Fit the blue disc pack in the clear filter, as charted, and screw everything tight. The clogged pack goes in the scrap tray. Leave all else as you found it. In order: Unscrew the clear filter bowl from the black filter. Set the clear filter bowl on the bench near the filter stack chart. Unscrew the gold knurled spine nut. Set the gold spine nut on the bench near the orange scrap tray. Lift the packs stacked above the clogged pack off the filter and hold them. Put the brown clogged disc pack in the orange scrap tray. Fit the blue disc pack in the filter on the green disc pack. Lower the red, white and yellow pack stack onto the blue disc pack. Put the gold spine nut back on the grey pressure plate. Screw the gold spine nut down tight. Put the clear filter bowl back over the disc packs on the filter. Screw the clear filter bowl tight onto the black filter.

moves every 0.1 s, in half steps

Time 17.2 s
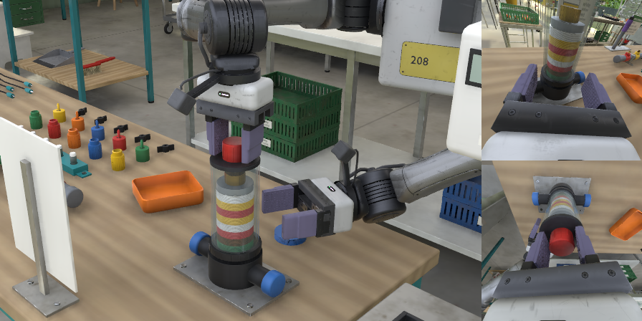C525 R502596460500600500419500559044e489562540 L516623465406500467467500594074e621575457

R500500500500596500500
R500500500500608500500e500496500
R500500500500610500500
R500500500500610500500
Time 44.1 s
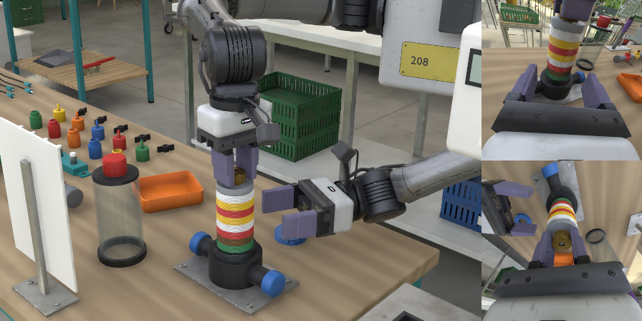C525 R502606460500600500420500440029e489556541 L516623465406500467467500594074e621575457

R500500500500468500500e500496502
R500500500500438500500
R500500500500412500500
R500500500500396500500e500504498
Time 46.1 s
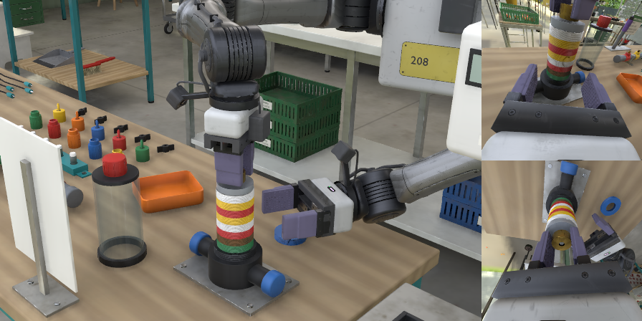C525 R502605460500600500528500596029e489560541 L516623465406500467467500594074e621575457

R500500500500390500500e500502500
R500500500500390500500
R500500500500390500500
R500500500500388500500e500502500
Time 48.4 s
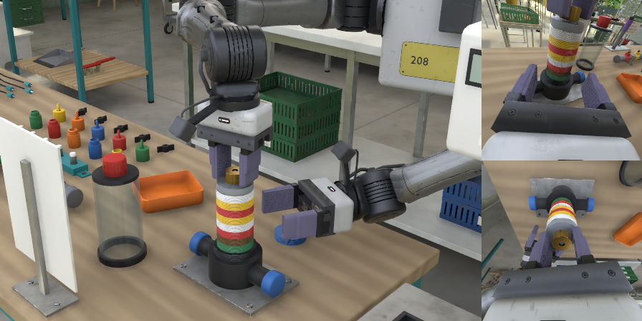C525 R502605460500600500421500561036e489562540 L516623465406500467467500594074e621575457

R500498500500610500500
R500500500500610500500
R500502500500610500500e500494500
R500500502500610500500
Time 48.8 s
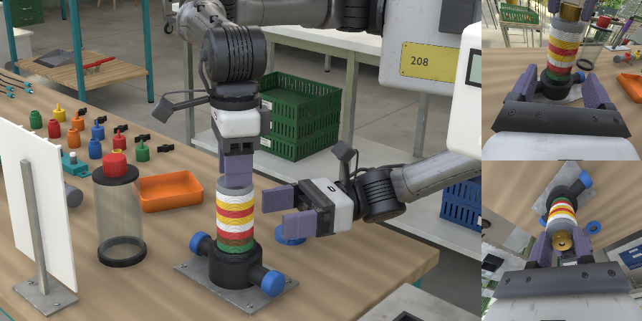C525 R502606460500600500490500600036e488561541 L516623465406500467467500594074e621575457

R500498500500612500500
R500500500500612500500e500498500
R500500500502610500500
R500500500500610500500e502490498
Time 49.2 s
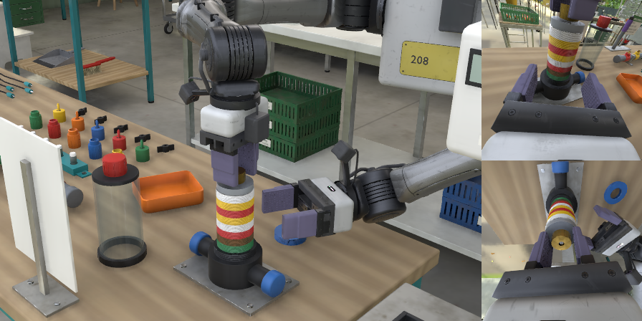C525 R502605460500600500566500575036e489560541 L516623465406500467467500594074e621575457

R500502500500610500500
R500500500500610500500
R500498500500610500500e500492502
R500500500500610500500
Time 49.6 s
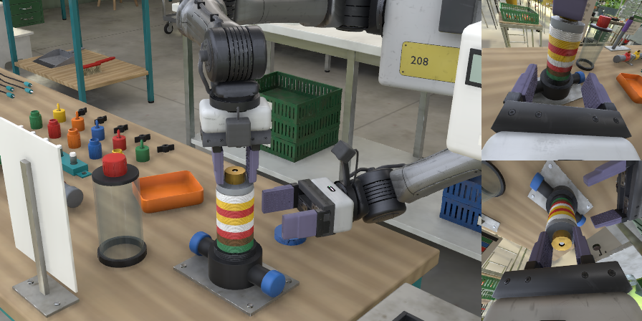C525 R502605460500600500600500503036e489559541 L516623465406500467467500594074e621575457

R500500500500610500500
R500502500500612500500
R500500500500612500500e502492498
R500500500500610500500
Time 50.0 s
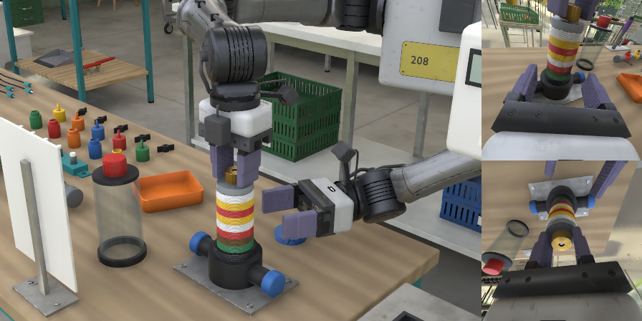C525 R502606460500600500570500428036e489558541 L516623465406500467467500594074e621575457

R500498500500610500500
R500500500500610500500e502490500
R500500500500610500500
R500498500500610500500
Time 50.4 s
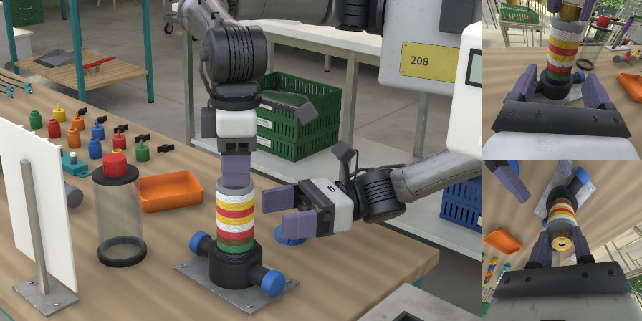C525 R502605460500600500496500400036e489557541 L516623465406500467467500594074e621575457

R500500500500612500500
R500500500500604500500e500494502
R500500500500590500500
R500500500500564500464
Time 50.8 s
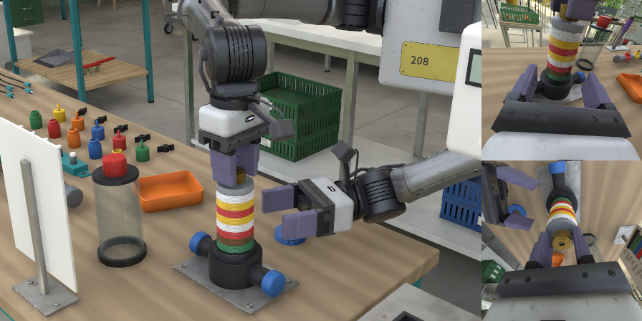C525 R502605460500600500428500430036e489556541 L516623465406500467467500594074e621575457

R500502500500530500500
hold
hold
hold
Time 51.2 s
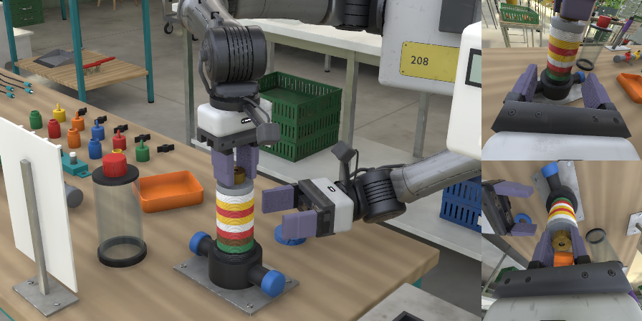C525 R502605460500600500420500441029e489556541 L516623465406500467467500594074e621575457

hold
R500500500500482500500
R500500500500452500500e500498502
R500500500500424500500
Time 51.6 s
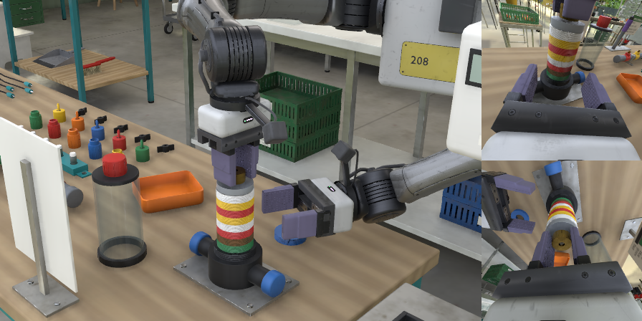C525 R502605460500600500430500428029e489556541 L516623465406500467467500594074e621575457

R500500500500402500500
R500500500500392500500e498504502
R500500500500390500500
R500500500500390500500
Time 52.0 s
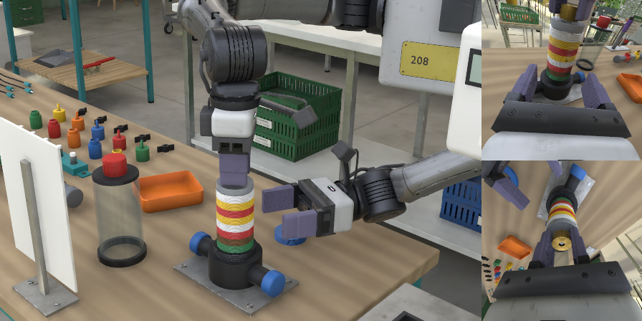C525 R502605460500600500499500400029e489557541 L516623465406500467467500594074e621575457

R500500500500390498500e500504498
R500500500500390498500
R500500500500390500500
R500500500500390500500
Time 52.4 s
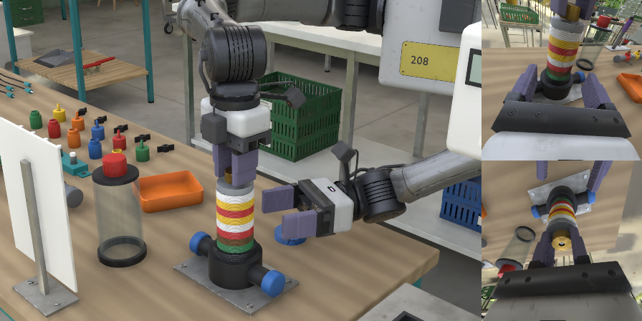C525 R502605460500600500572500431029e489558541 L516623465406500467467500594074e621575457

R500500500500390500500e500502500
R500500500500388500500
R500500500500388500500
R500500500500390498500e500500500
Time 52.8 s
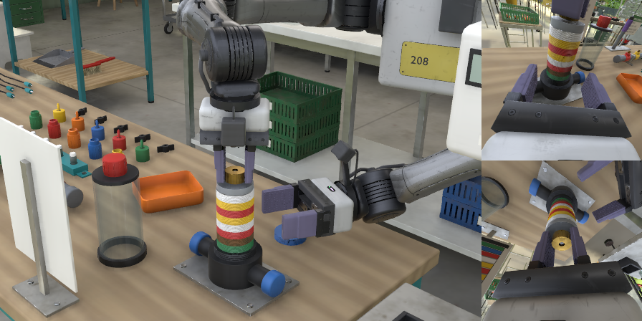C525 R502605460500600500600500506029e489560541 L516623465406500467467500594074e621575457

R500500500500390498500
R500500500500388500500
R500500500500388500500
R500500500500390500500e500504498
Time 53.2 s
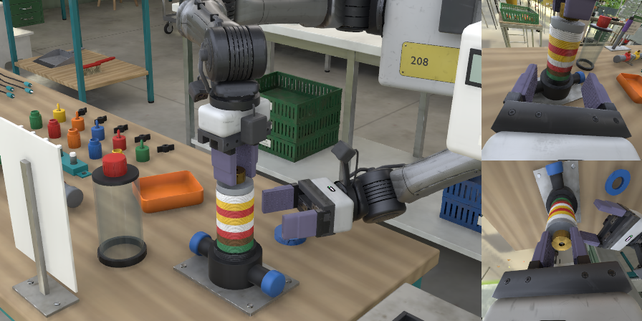C525 R502605460500600500564500577029e489561541 L516623465406500467467500594074e621575457

R500500500500390500500
R500500500500390498500e500498500
R500500500500390500500
R500500500500390500500
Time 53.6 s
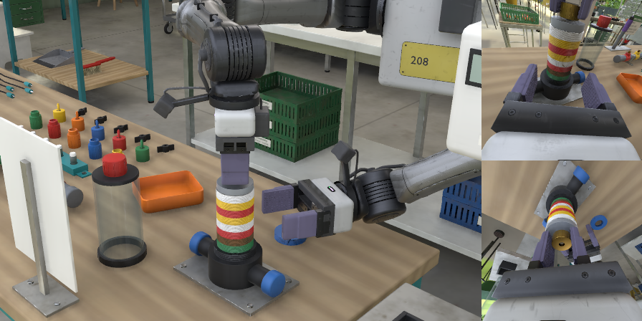C525 R502605460500600500487500599029e489561541 L516624465406500467467500594074e621575457

R500500500500388500500
R500500500500388500500e500500500
R500500500500390500500
R500500500500398500500
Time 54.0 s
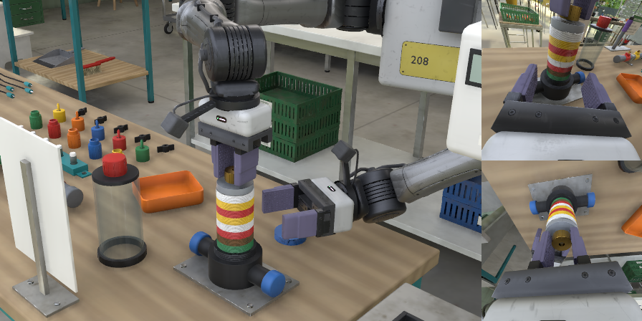C525 R502605460500600500419500558029e489562541 L516623465406500467467500594074e621575457

R500500500500410500500
R500500500500436500500
R500500500500470500500
hold
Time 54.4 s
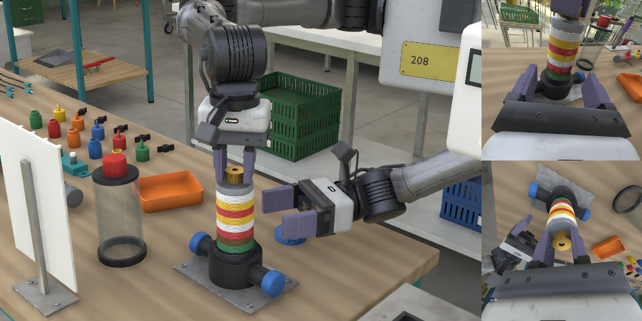C525 R502605460500600500401500515029e488563540 L516623465406500467467500594074e621575457

hold
R500500500500500500510
R500500500500500500507
hold
hold
